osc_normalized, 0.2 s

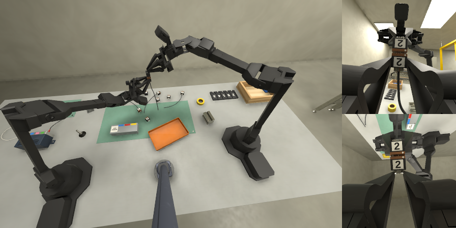R 380 -12 342, -2 90 -43, -100 -1 3, 15. L 378 -1 285, 4 -85 53, -100 -3 3, 24. Camera -90 -15 655, 55 -12 -83, -21 -98 0

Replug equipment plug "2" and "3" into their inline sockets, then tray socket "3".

[0.001, 0.000, -0.004, 0.000, 0.000, 0.000, 0.70, 0.002, -0.002, 0.013, -0.006, -0.002, -0.002, 0.58]
